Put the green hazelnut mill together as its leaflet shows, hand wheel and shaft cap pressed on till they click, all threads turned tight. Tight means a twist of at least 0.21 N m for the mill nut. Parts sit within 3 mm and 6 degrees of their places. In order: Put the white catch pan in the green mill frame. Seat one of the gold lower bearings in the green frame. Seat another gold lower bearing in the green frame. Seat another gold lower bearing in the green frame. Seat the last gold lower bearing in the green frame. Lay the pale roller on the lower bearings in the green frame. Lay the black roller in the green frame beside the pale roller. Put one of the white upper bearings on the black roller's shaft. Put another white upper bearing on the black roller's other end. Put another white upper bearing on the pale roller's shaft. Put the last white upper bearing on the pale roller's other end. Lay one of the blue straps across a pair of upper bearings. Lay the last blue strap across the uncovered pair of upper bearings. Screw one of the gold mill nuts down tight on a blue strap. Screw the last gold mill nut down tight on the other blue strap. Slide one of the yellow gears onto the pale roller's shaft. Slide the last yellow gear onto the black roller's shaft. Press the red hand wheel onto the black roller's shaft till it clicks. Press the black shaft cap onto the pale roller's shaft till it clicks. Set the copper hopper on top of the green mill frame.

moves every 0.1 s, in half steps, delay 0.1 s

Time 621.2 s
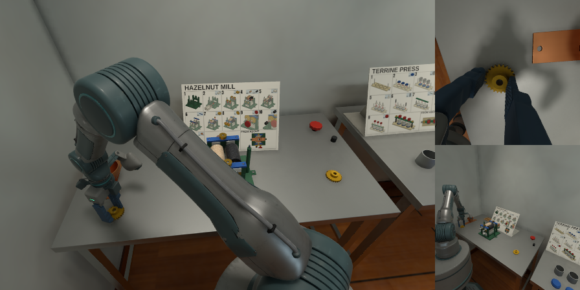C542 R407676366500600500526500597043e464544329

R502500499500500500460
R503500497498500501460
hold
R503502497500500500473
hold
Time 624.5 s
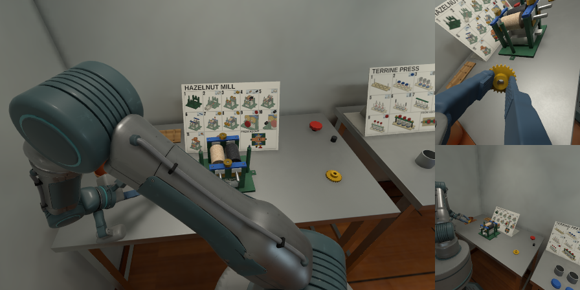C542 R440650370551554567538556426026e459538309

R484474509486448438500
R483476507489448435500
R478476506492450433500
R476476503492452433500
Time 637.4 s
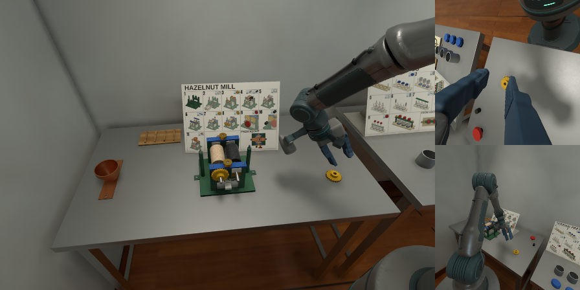C542 R598641385553584492415553495036e595519332

R518518511532578515500
R520518514530578513500
R520518517528580513500
R521516521526580512500
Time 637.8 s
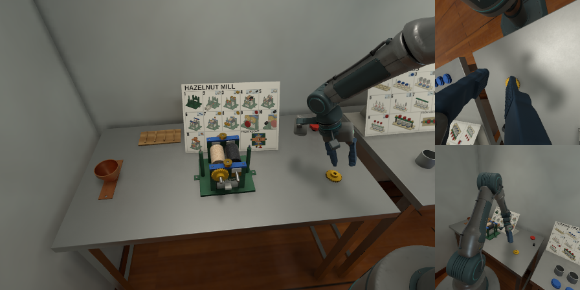C542 R602646388536592486425538554036e602519335

R521516524525580510500
R524516527523580511500
R526518530523582511500
R531516532522582510500
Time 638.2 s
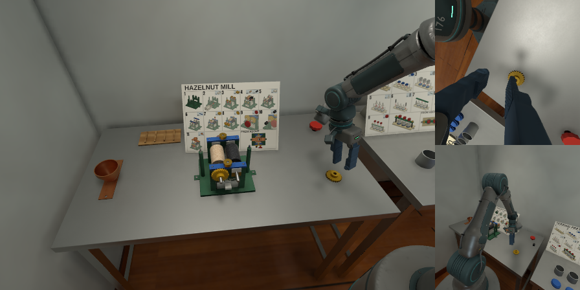C542 R606650393519597486467520592036e609519338

R532516533521582511500
R532518533521580511500
R528530529516568510500
R523542523512552505500
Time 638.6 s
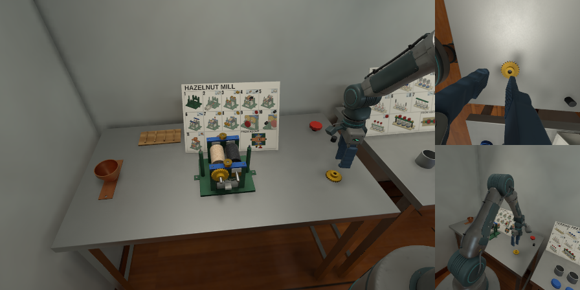C542 R612654401505600494525505597036e617520340

R513550512508532503500
R505544503504514502500
R500526500
hold
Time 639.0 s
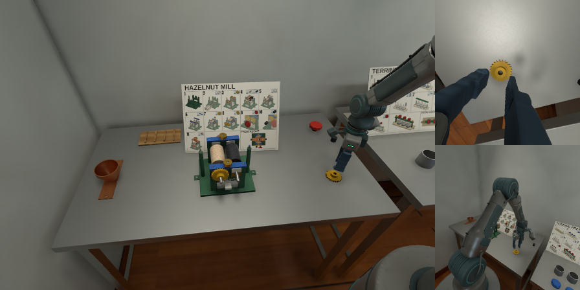C542 R616663404500600499549501587036e619524346

hold
hold
R500498497
hold
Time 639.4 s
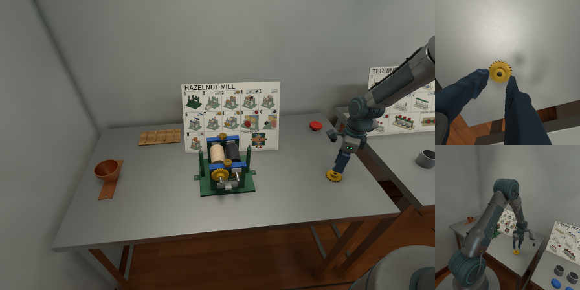C542 R616665404500600499549500587036e619525347

R499500496
hold
R499498498
hold
hold
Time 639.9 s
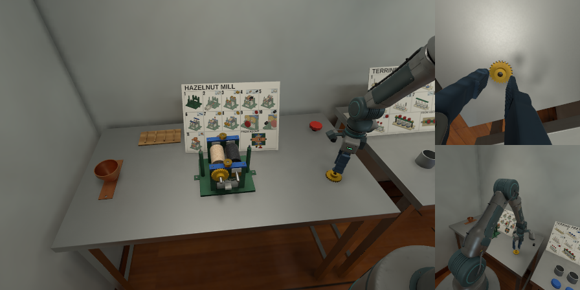C542 R615665404500600499549500587036e619525347

hold
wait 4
R503512495502514499507
R505528493502526499500
R503540492503526500500
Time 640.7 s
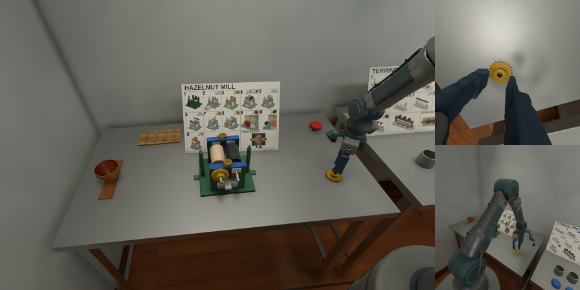C542 R616667404501600500555500584036e619525347

R502540493501518502500
R502534493500510500500
R502526496
R500514497
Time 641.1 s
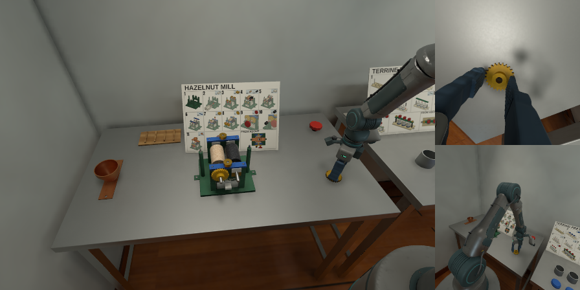C542 R616675403500600500564500577043e619529352

R499504498
hold
hold
R499502498500500500460
R499502498500500500460
